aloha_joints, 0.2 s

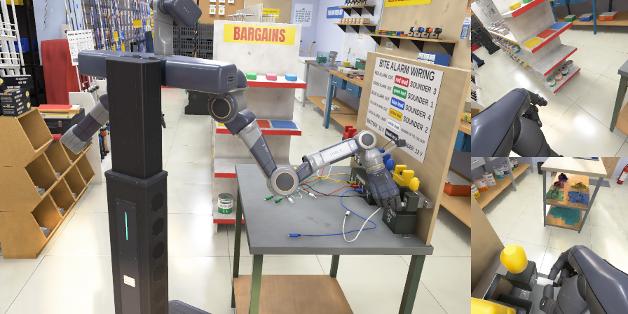R joints 86 46 -35 73 -6 -92 111, 249 -756 118, 37 -37 -85, -89 -42 -21, 0, tips 18 35 106, 19 57 107, 6 44 72, -10 40 64, -22 39 58. L joints 100 46 -77 131 55 -86 30, 375 287 181, 4 -26 -97, -98 -17 0, 72, tips 15 12 123, 15 -106 124, 6 -44 74, -10 -40 66, -21 -39 59. Torso joints 628. Base. Camera -1003 -763 661, 85 40 -33, 44 -90 5
[1.743, 0.806, -1.346, 2.283, 0.958, -1.495, 0.518, 0.75, 0.015, 0.012, 0.123, 0.015, -0.106, 0.124, 0.006, -0.044, 0.074, -0.010, -0.040, 0.066, -0.021, -0.039, 0.059, 1.494, 0.798, -0.604, 1.271, -0.111, -1.603, 1.940, 0.00, 0.018, 0.035, 0.106, 0.019, 0.057, 0.107, 0.006, 0.044, 0.072, -0.010, 0.040, 0.064, -0.022, 0.039, 0.058, 0.628, 0.000, 0.000, 0.000]

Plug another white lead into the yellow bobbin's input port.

[1.743, 0.806, -1.346, 2.284, 0.958, -1.496, 0.518, 0.75, 0.015, 0.012, 0.123, 0.016, -0.106, 0.124, 0.006, -0.044, 0.074, -0.010, -0.040, 0.066, -0.022, -0.038, 0.060, 1.493, 0.800, -0.603, 1.267, -0.111, -1.602, 1.940, 0.00, 0.020, 0.053, 0.095, 0.022, 0.041, 0.097, 0.006, 0.044, 0.069, -0.010, 0.040, 0.061, -0.020, 0.039, 0.056, 0.628, 0.000, 0.000, 0.000]
